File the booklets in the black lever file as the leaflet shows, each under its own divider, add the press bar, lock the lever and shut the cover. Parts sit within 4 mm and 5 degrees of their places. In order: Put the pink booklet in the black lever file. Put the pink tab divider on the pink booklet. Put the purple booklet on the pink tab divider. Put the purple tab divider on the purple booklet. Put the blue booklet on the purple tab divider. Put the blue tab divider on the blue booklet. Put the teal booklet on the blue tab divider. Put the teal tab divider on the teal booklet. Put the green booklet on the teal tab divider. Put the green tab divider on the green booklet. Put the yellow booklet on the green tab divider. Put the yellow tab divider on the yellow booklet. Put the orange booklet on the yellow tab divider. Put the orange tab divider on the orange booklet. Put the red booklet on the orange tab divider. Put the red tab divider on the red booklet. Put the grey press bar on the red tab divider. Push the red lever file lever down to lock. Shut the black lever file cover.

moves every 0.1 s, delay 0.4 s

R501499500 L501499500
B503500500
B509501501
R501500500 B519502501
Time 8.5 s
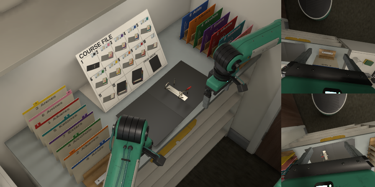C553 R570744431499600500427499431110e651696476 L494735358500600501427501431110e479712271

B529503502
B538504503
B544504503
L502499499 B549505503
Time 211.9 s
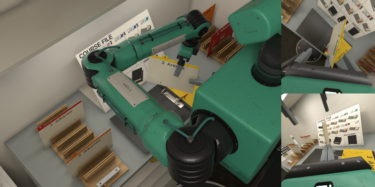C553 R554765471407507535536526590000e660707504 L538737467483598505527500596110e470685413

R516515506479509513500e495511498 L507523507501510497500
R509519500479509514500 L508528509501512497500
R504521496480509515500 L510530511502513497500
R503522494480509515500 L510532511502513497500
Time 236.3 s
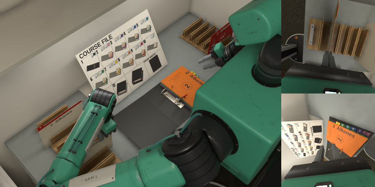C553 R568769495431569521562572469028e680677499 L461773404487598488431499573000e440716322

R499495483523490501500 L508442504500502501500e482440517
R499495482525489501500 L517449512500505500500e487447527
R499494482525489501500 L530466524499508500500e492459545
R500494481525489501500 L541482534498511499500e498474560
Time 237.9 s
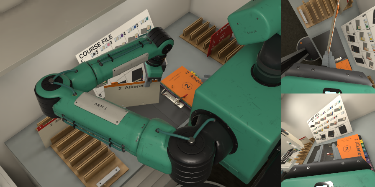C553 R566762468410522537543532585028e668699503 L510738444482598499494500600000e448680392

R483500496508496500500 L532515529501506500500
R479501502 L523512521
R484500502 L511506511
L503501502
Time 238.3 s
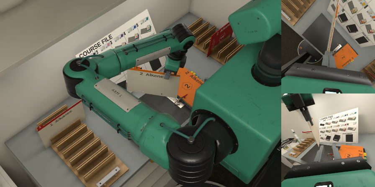C553 R564760461405511530530504595028e665703503 L529745459483598503524501597000e464684408

hold
hold
hold
hold
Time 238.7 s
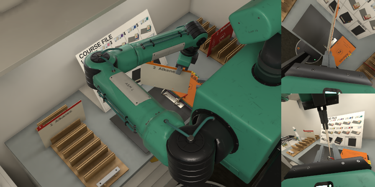C553 R557761462405510528528499596028e661705504 L538750467483598504527501596000e471687413

R500500499501500500500
R500500499
hold
hold
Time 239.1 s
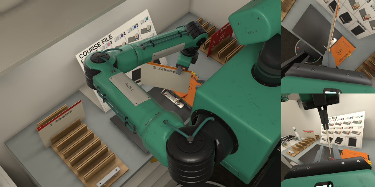C553 R557760461405510528528499596028e661705504 L538749467483598505527500596000e471687413

R486501503
R472502507499499501490e480507507
R467502508e476508508
R471501507500500500472e479507506 Le500497501
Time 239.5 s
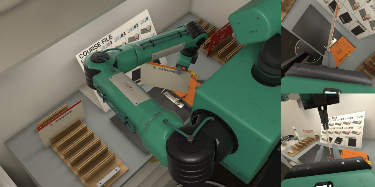C553 R557761462405510528528498596028e661705504 L538749467483598505527500596000e471687413

R483500503
hold
L506499497500501499500
R497499499
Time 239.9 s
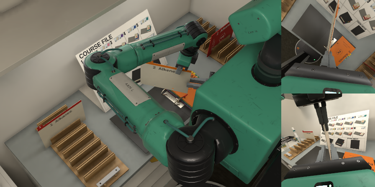C553 R547762465404509527527500596007e655708507 L537749467483598504527500596000e470687413

hold
hold
hold
L505499497500500498530
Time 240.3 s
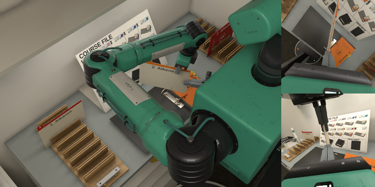C553 R545762465404509528528500596000e652709507 L537749467482598505527500596000e470686413

hold
hold
hold
hold
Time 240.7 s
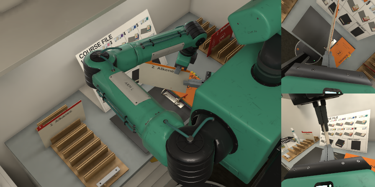C553 R545762465404508528528500596000e652709507 L536749467482598505527500596000e470686413

hold
L500497499500500500540
L500486499500500500540
R501499499499500500500 L500474498500500500540
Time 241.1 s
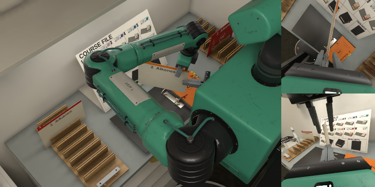C553 R544762466404509528528499596000e651709507 L538749467483598505527500596030e470686413

R507501502495502502500 L500469498500500500540
R513502506491504504500 L500473498500500500540
R520505511486506507500 L500483498
R526506514481508509500
R529507516479509510500
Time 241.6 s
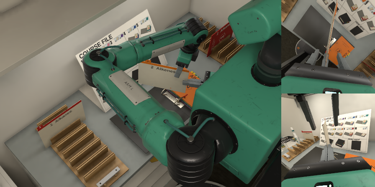C553 R544762466404510527528500596000e652709507 L538744467483599505527500596070e470683413

R530507516478510510500 L500501499500501500500
R529508516478509510500e512493496 L502506501501503499500
R528510514477509510500e509494497 L504512503501505499500
R522512511478509511500 L505518505501507498500
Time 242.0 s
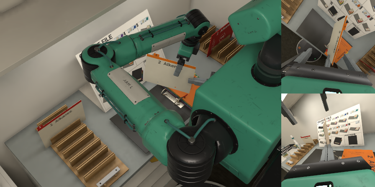C553 R552764470406507534534522591000e658708505 L538737467483599505527500596110e470680414

R516515506479509513500 L507523508501510498500
R509518500480509514500 L509528510501512497500
R505521496480509515500 L510531510502513497500
R503522494480509515500 L510532510502513496500
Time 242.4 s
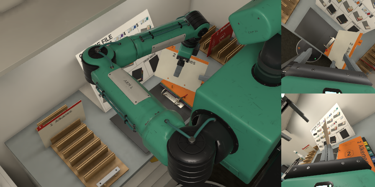C553 R564768477410506544539554574000e663705503 L538740468485599506531499595110e470681414

R503522494480509515500e485528492 L510532510502512496500
R504522495480509515500e486525492 L510532510501510497500
R503522495481508515500 L510531509501507499500
R501522494482506514500 L509527508
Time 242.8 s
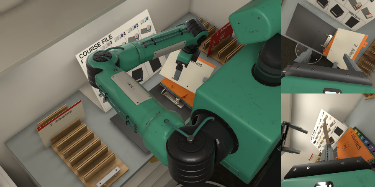C553 R569777478416502555531584545000e660716500 L542753473490599510548496588110e473690414

R499520494484504514500 L508524506
R498515494487502511500 L506519504
R497510495491501508500 L504514502
R498505497
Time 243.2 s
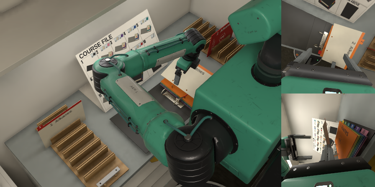C553 R570787477423501564514598516000e655726496 L547767478495599512559494581110e478697416

L501501499
hold
hold
R500499499500500500500
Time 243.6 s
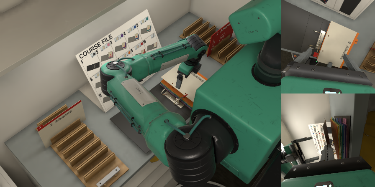C553 R570793475425500566499600499000e653731493 L549775480495599512559494581110e481701416

hold
R500499498
R500501497
hold
R500501498499500499500
R500501498497500497500
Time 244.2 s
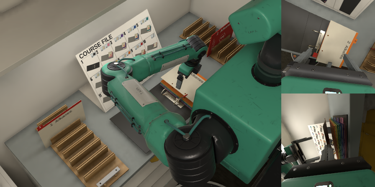C553 R570793475425500566499600499000e653731493 L549775480495599512559493581110e481701416

R500502498495500495500
R500502499496499496500
hold
hold
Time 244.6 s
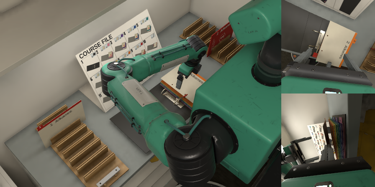C553 R570794474425503566501600497000e653731493 L549775480495599512559493581110e481701416

hold
hold
hold
R500498499
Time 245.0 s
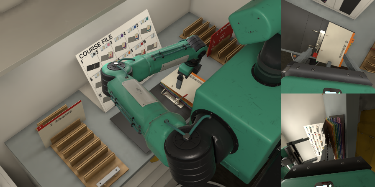C553 R570795475425508565505600493000e654730494 L549775480495599512559493581110e481701416

Re497499503
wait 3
R500499498500501500514
R500499498500501500507
hold
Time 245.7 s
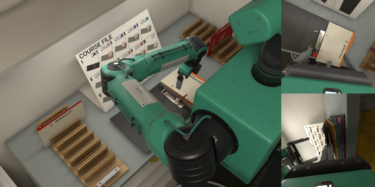C553 R570795475425508565505600493000e653729494 L549775480495599512559493581110e481701416

hold
L500499499
hold
R501499498 L500499498500500499460
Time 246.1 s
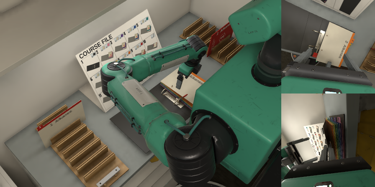C553 R570795474425508566505600493004e653730494 L549775480495599512559493581110e481701416

R509497491 L498499495502498499460e495499497
R518494483500500500505 L497498492504495498460e490499494
R523490479 L495498489507493498460
R522489480500499499525 L493498486508491498460
R514489492497498496500 L492498484509489497460
R506490505493496492500 L491498483510487496460
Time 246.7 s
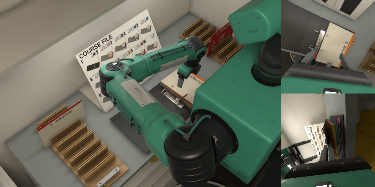C553 R572794473425508566505600493004e654730494 L548775479496599514557491582074e480701416

R502489515488494487500 L490498482511487496477
R502486520485493483500 L490498481512487496500
R501482527482493481500 L491497481512487496500
R497480534481495482500 L491497481511487497500
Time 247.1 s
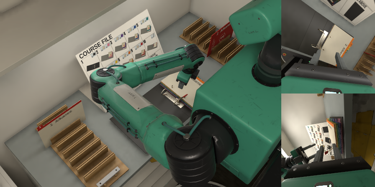C553 R579790467424514564509599489030e659727493 L545774474497597525544479587040e473702411

R493479539482498484500 L491496482510487497500
R490479541483501485500 L491497484510488497500
R489481539485502487500 L492497486509490497500
R490483534487502490500 L493498487508491497500
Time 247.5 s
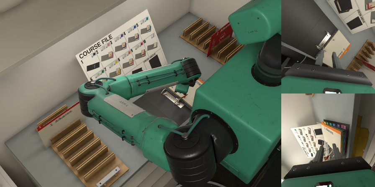C553 R580783480428550548537587466030e673696500 L541773466495591542523460589028e463708399

R492485531488502491500 L494498488507492498500
R493485530488502490500 L494498488507492498500
R493485530489502490500 L494498488507492498500e496508488
R493486530489502490500 L493498488506492498500
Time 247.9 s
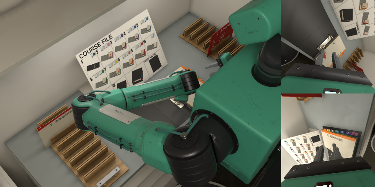C553 R576776495438570537550571450030e679682499 L538772460492586551509449586028e460713393

R494486530489502490500 L493497488507492498500
R499484538489502485500 L492497485508490497500
R506483546490502479500 L491497482510488497500
R517485547493502475500e476497518 L490496481511487496500
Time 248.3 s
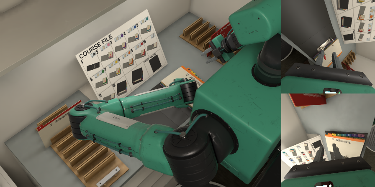C553 R573770509450582526557554438030e681677498 L535772456489580558497441581028e458717387

R527490544498502473500e476498516 L489496481511487496500
R534493539503502473500 L490497483510489497500
R536497533504502474500 L493498486508491498500
R530497527505501479500 L495498489506493499500
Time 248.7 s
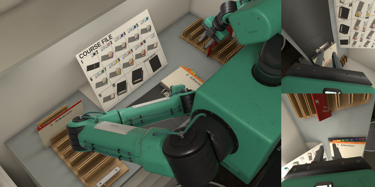C553 R575763529476596512566525429030e673676504 L531771449482572567480431569028e456724377

R522498520504500484500 L496498491504495499500
R513499510502500490500 L497499495503497499500
R505499503 L499499497
hold
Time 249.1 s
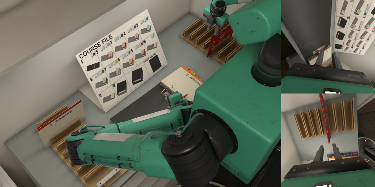C553 R588761544510598516569504428030e667677508 L527770443474565572469424557028e456730369

hold
hold
hold
R500499498
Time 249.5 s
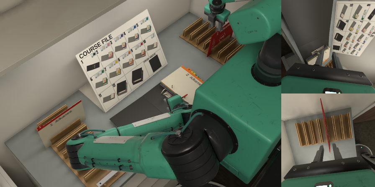C553 R591761547519597517570499428030e665677509 L526770442473563573467423554028e456731368

R501499498501500500500
R501499498
hold
R500499498
hold
R500502499
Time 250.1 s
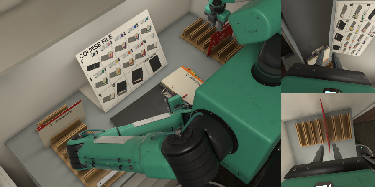C553 R592761547519597518570500428030e665677509 L527770442473563573467423554028e456731368

R502511501
R504520503
R505524504
R504524503501500501489
R503521502
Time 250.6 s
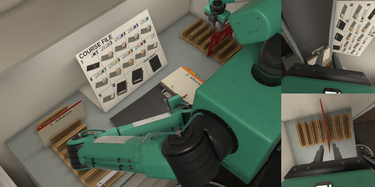C553 R592762547519597518570500428030e665677509 L527769442473563573467423554028e456731368

R503515500500500500473
R502507499
hold
hold
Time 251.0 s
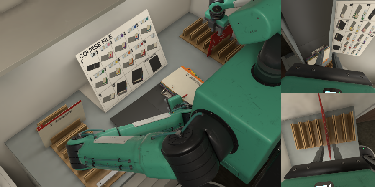C553 R593771549518597518570500428027e663680510 L527770442473563573467423554028e456731368

hold
hold
hold
hold
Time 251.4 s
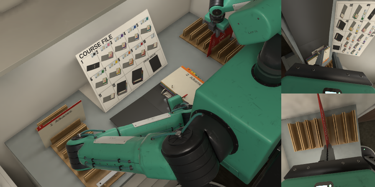C553 R594775549518597518570500428002e663681510 L527770442473563573467423554028e456731368

R501496499
R501481498501500501500e505493498
R502462497502500502500e514485494
R504447493504500504500e524486487
R508442489508500508500e536488478
R514442485514500513500
R513447480516502515500
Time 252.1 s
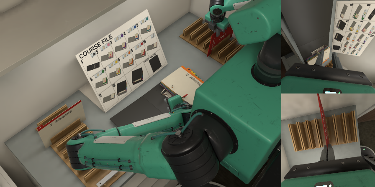C553 R594770549518597519570501428002e666677509 L527770443473563573467423555028e456731368

R502453474513507513500
R486462470505513507500
R468477469496518499500
R458488469489521493500
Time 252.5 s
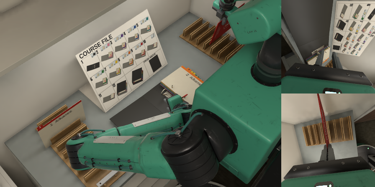C553 R599747544504594533568521430002e684672495 L527770442473563573467423554028e456731368

R459494471486522492500e439502544
R466495472485522493500e446497534
R475495473485523495500e455498524
R482498475485522497500 L505500498502500500500
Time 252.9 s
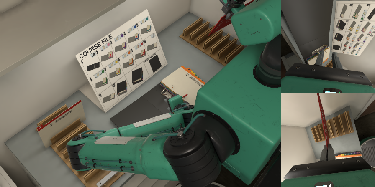C553 R593734534503592538553531421002e682672497 L527769442473563573467423554028e456731368

R487501479484522499500 L510502501507499498500e506506501
R491502482483522499500 L517505504513499496500
R492503483483522500500 L525508507519498494500
R492503483484522500500 L531510508523498493500
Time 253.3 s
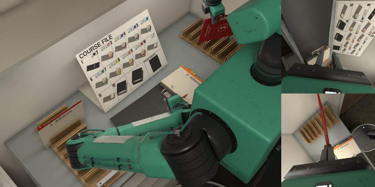C553 R579733523521597513526508404002e660672512 L526770442473563573467423555028e456731368

R491504483485522500500 L534509508526498492500e529528497
R490506485485522502500 L534509508526498492500e532526500
R488512488486522504500 L535510507527498492500e536526501
R487517491487523506500 L534510507527498492500e538525503
